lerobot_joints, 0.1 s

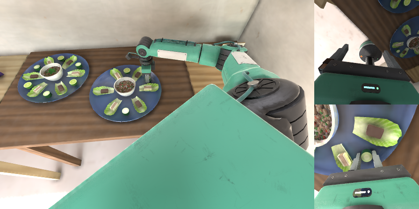R joints 47 54 -59 94 66 -86 -16, 582 -372 21, 0 0 -100, 77 -64 0, 34. L joints 104 40 -89 94 101 -98 55, 609 203 350, 0 0 -100, 0 -100 0, 110. Torso joints 686. Head -40 58. Camera 109 -45 642, 40 -34 -85, -64 -77 0
{"right_j1.pos": 47.5, "right_j2.pos": 53.7, "right_j3.pos": -59.2, "right_j4.pos": 93.6, "right_j5.pos": 65.9, "right_j6.pos": -85.9, "right_j7.pos": -16.4, "right_grip.pos": 31, "left_j1.pos": 103.8, "left_j2.pos": 40.1, "left_j3.pos": -89.5, "left_j4.pos": 94.4, "left_j5.pos": 101.3, "left_j6.pos": -98.5, "left_j7.pos": 55.3, "left_grip.pos": 100, "t1.pos": 686.0, "pan.pos": -40.1, "tilt.pos": 57.9}

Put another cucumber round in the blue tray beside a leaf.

{"right_j1.pos": 47.4, "right_j2.pos": 53.8, "right_j3.pos": -59.1, "right_j4.pos": 93.6, "right_j5.pos": 66.0, "right_j6.pos": -85.8, "right_j7.pos": -16.4, "right_grip.pos": 43, "left_j1.pos": 103.8, "left_j2.pos": 40.0, "left_j3.pos": -89.5, "left_j4.pos": 94.4, "left_j5.pos": 101.3, "left_j6.pos": -98.5, "left_j7.pos": 55.3, "left_grip.pos": 100, "t1.pos": 686.0, "pan.pos": -40.1, "tilt.pos": 57.9}
